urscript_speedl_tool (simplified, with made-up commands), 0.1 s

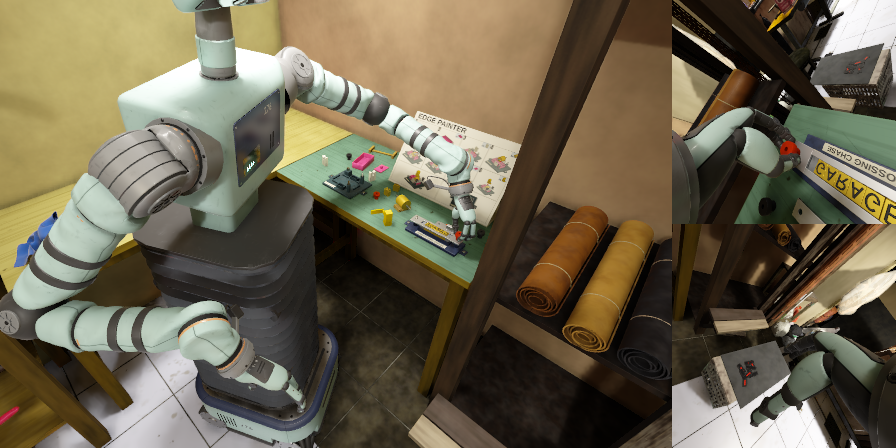R -110 659 307, 0 100 0, 95 0 -30, 81, tips 13 -10 103, 18 89 104, 3 90 105. L 345 669 758, 0 100 2, -36 -2 93, 13, tips 14 -27 103, 21 -53 105, 4 -53 105. Base. Camera 725, 0 64 77, 100 0 0

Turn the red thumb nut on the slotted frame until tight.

right: speedl(in_tool([0.000, 0.000, 0.000, 0.00, 0.00, 0.00]), a=5)
right: rq_move(0)
right: set_thumb([0.000, 0.000, 0.000])
right: set_index([0.000, 0.000, 0.000])
right: set_middle([0.000, 0.000, 0.000])
left: speedl(in_tool([0.005, -0.001, -0.003, -0.04, 0.01, 2.11]), a=5)
left: rq_move(255)
left: set_thumb([-0.005, 0.031, 0.020])
left: set_index([0.010, -0.018, 0.005])
left: set_middle([-0.005, -0.011, 0.012])
set_base([0.000, 0.000, 0.00])
